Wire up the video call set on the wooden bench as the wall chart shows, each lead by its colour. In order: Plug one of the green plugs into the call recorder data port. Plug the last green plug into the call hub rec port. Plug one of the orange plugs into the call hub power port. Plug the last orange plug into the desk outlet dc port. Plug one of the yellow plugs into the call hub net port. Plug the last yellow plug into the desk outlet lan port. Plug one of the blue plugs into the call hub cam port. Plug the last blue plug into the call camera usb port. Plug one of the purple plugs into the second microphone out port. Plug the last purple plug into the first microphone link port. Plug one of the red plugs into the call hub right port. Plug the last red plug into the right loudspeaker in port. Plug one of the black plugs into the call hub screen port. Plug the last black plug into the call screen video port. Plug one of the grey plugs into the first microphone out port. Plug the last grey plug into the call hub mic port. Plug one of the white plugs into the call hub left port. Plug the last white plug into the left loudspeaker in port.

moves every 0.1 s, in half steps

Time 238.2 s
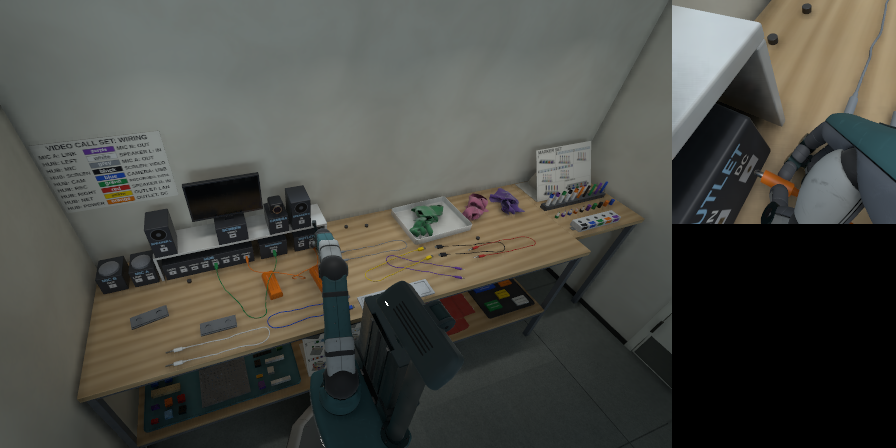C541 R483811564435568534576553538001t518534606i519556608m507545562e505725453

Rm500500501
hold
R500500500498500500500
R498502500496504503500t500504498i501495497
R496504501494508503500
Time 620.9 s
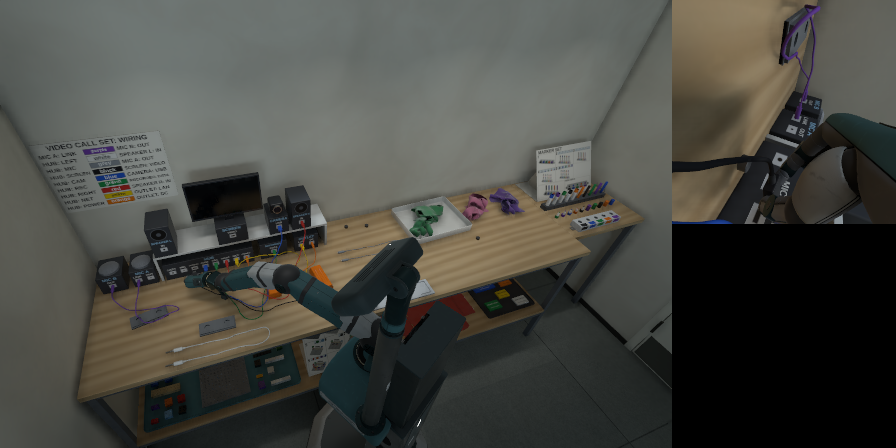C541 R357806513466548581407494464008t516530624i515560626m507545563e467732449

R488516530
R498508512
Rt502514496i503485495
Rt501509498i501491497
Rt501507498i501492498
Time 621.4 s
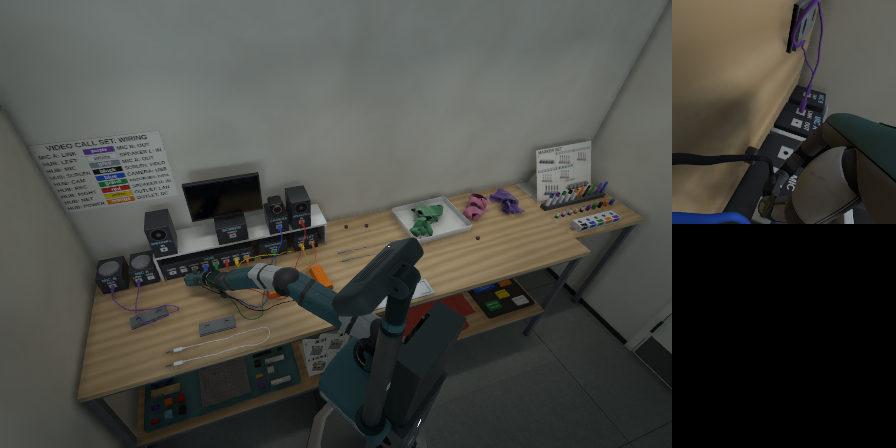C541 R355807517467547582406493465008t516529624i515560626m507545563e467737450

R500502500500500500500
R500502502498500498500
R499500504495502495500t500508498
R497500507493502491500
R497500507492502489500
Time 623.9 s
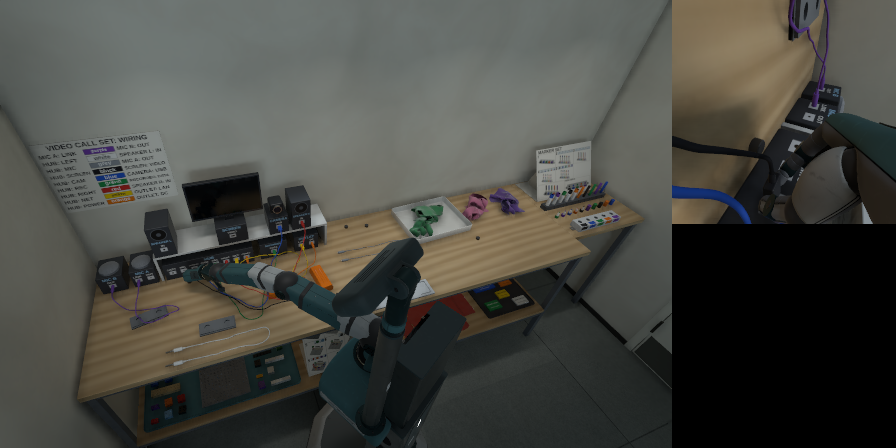C541 R354808521474557578405501468007t516531624i516560626m507545563e466744452

hold
R499500504t503532486m500500499
R499498508
R498498512
R496500515500502500500
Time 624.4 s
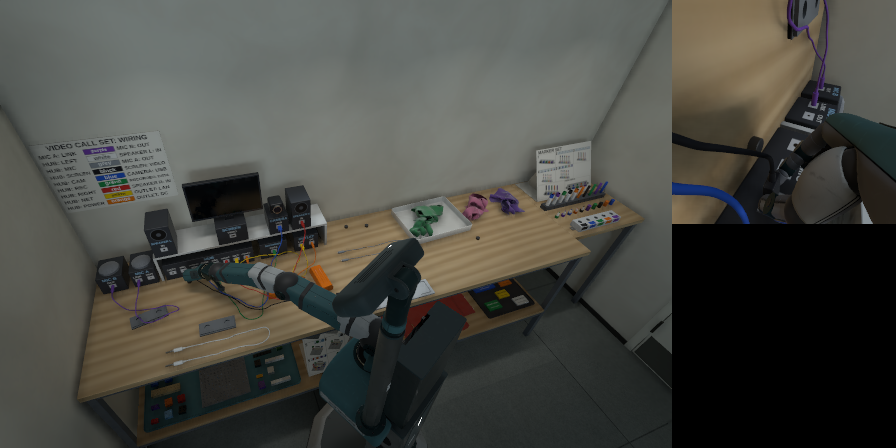C541 R354808522475558578405501468006t517531624i517560626m507545562e466745452

R496500515
R496500515
R496500517
R498502514
hold
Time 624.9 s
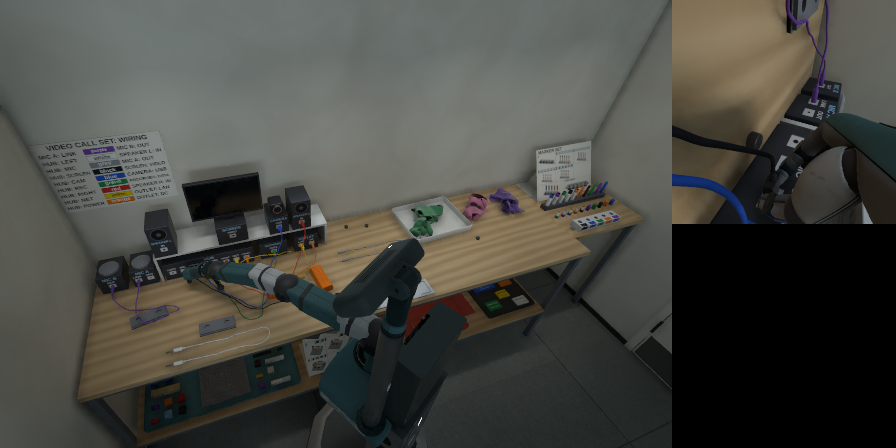C541 R353807523475558578405501469006t517531624i517560626m507545562e466748453

hold
R500502502t500517495i502482494
R504502497500500500500t500501500i500499500
R502502498t500498500i500502500
R500500498t501496500i500503500
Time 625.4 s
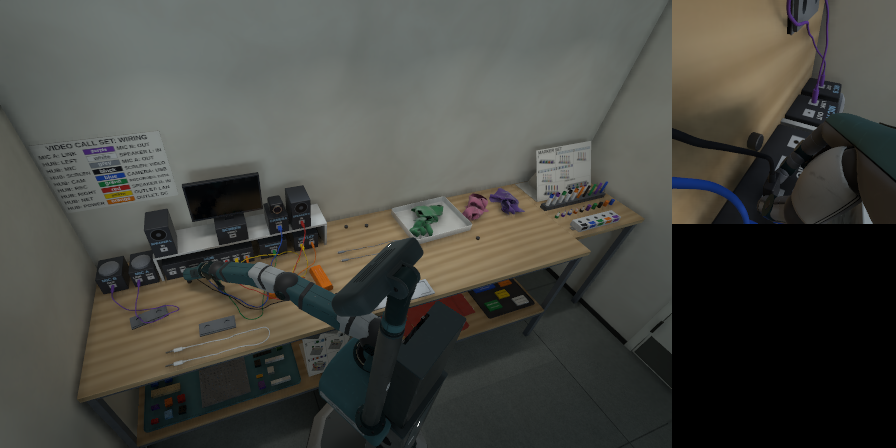C541 R353808523475558578405501469010t517529624i516563626m507545562e466746452

R500500498t500490500i500510499m500500502
R502498498500500500500t499490500i499511499m500499507
R504490487t498495500i499508499m499499509
R509480476500498500500t498500500i499502500m499499507
R511472468500498500500m500500505
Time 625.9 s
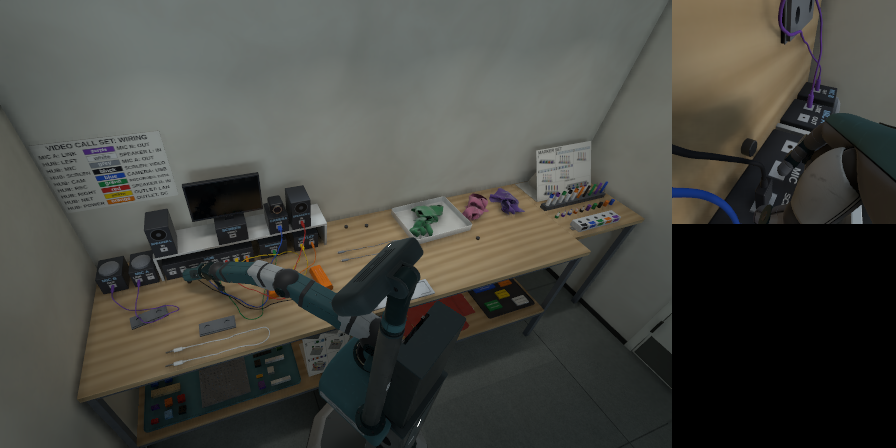C541 R354806520474558577405501468023t516521624i515573625m506543571e467740451

R513468464500496500500m500500503
R515460455500496498500
R518452449500496498500
R519454455500496500500m500500501
R515466465
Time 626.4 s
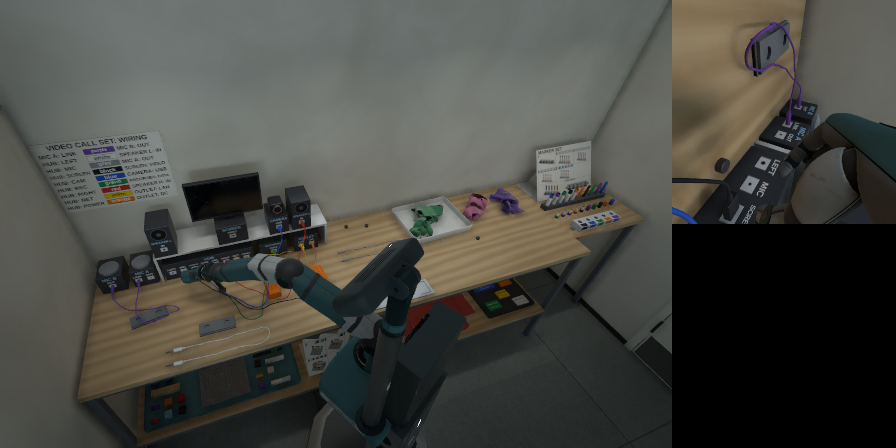C541 R359794507471557576407501464021t515522624i515572625m506543574e470722446

R507482481498498498500
hold
R500500500500500500500
hold
hold
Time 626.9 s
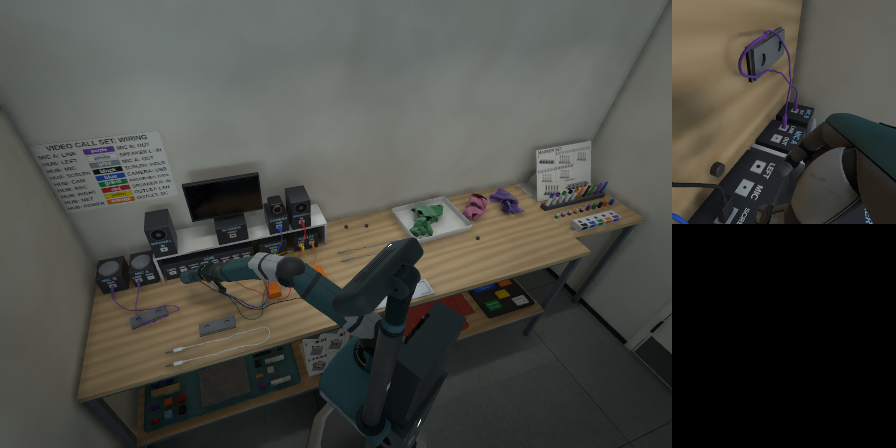C541 R359793506470558576407501463021t515522624i515572625m506543574e471718444

R527486492490506502500
R556470483481512505500
R579454474473518508500
R589454470469522509500
R595456471467524509500
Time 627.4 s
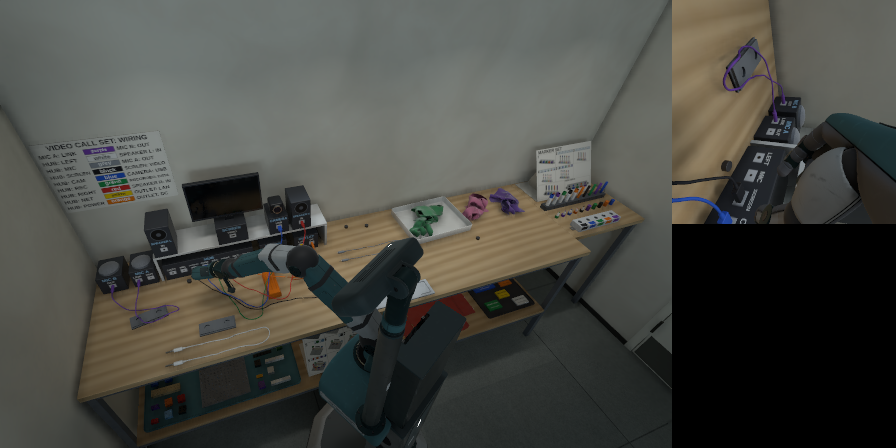C541 R377784499476571566403489477021t515522624i515572625m506543574e481702441

R599460471465526509500
R603472470465526509500
R605484470465528509500
R605496470465528509500
R605506470465530509500
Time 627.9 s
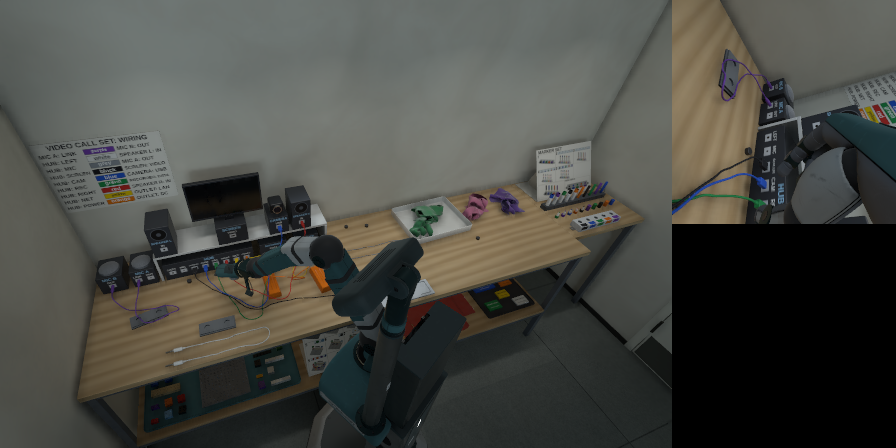C541 R401780491482585549403477503021t515522624i515572625m506543574e499684434

R605516472465530509500
R601524472467530509500
R587522477471528508500
R568518482479522507500
R539510490488512504500
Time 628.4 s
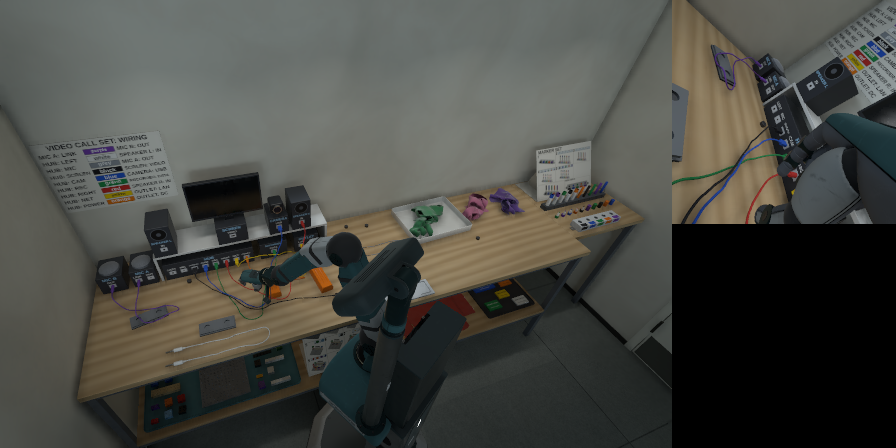C541 R425785483483594528410473535021t515522624i515572625m506543574e511677430

R516504498
hold
hold
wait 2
R500498500
R500490500e500488500
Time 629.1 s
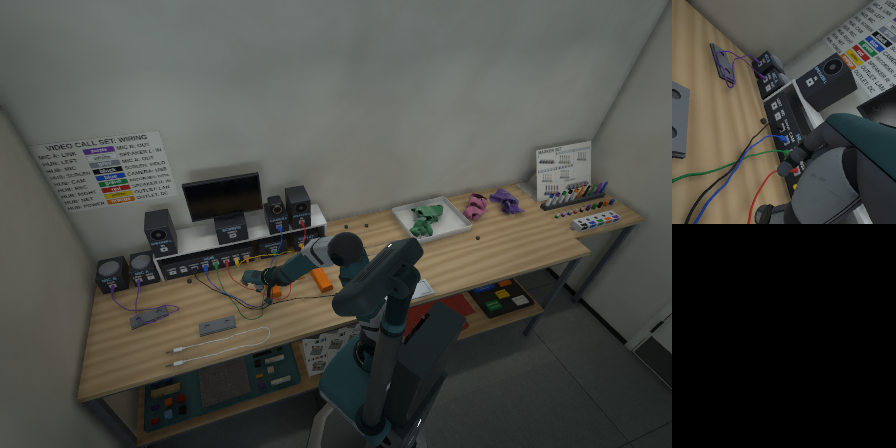C541 R426785483483595528410474535021t515522624i515572625m506543574e512677429

R500476500e498476500
R500464500e498462500
R500454500e502456500
R500446500e505452495
R500448500e506454497
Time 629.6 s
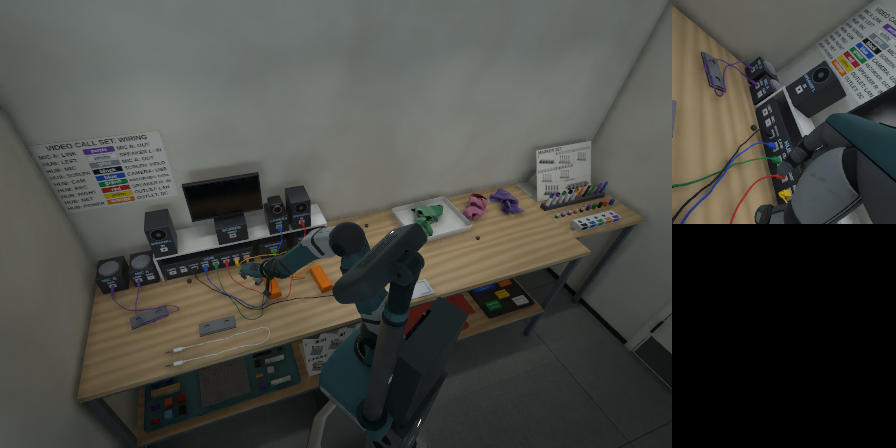C541 R426775483483595528410474535021t515522624i515572625m506543574e513667429

R500454500e502456498
R500458500e500458500
R500458500e500458500
R502456500e500458500
R500456500e500456500
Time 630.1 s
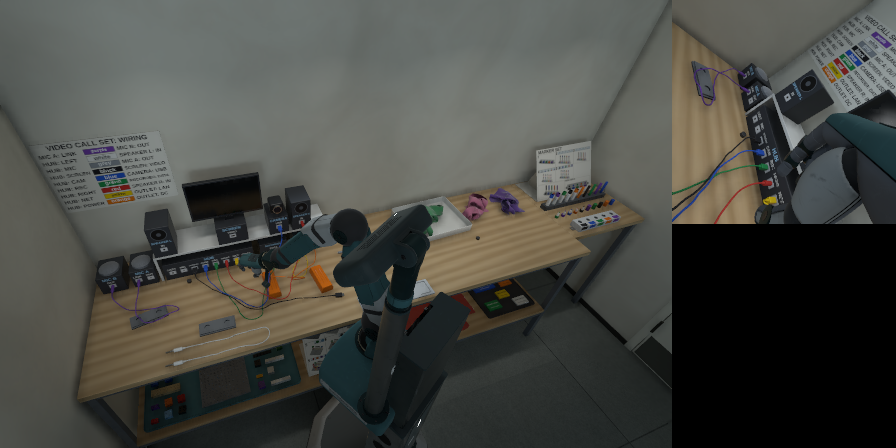C541 R426762483483595528410474535021t515522624i515572625m506543574e513656429

R500458500e498456500
R500456500e500456500
R500458500e500458500
R500460502e498460500
R500460502e498460500
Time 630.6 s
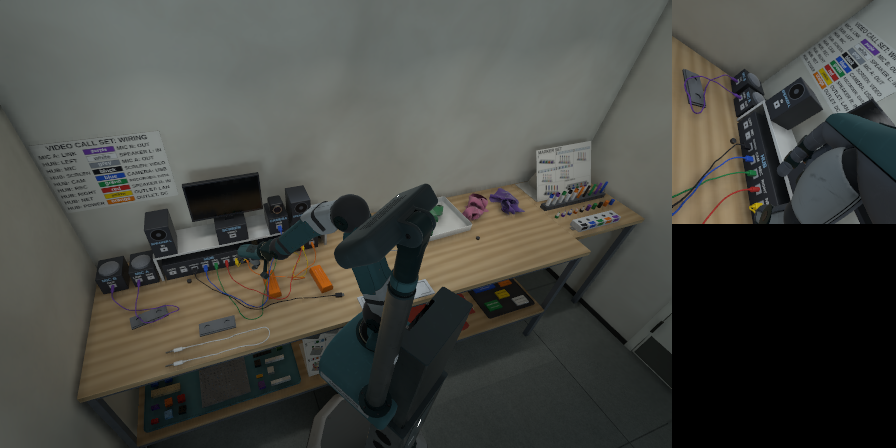C541 R426751483483595528410474535021t515522624i515572625m506543574e513644429

R500460500e500458500
R500462500e498460502
R500472500e493464505
R500484500e493476505
hold
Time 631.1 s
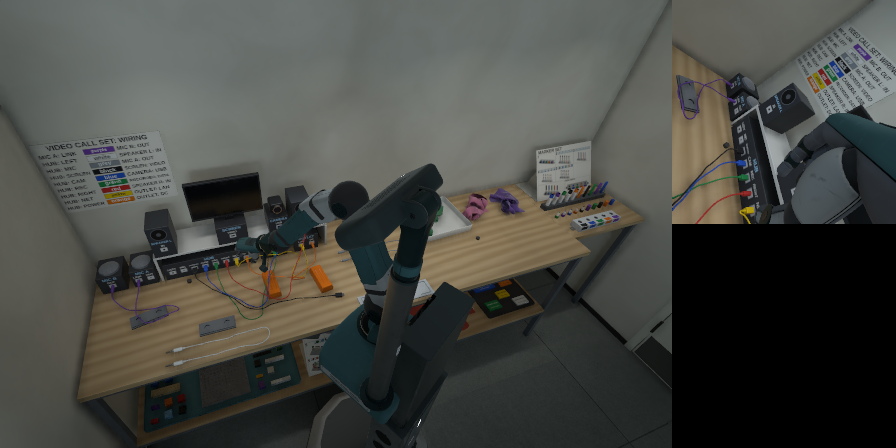C541 R426743483484595528410474535021t515522624i515572625m506543574e512635429

hold
hold
hold
hold
B500500501
B500500507
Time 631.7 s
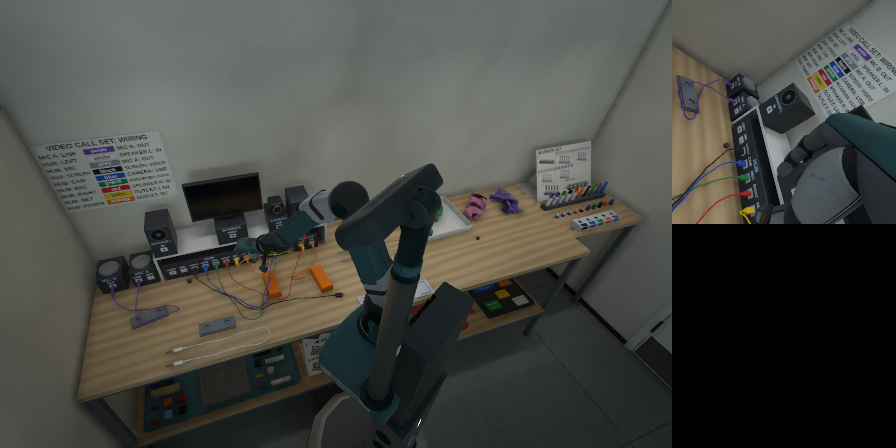C541 R426743483483595528410474535021t515522624i515572625m506543574e512635429

B500500517
B500500527
R500498498 B500500536
B500500544
B500500552
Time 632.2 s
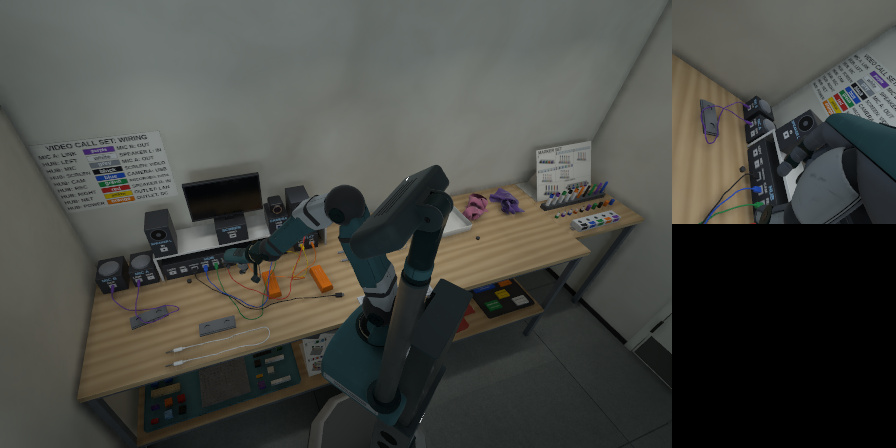C541 R417743466480595525406474524021t515522624i515572625m506543574e509635425

R500500498 B500500559
B500500565
B500500571
B500500576
B500500580
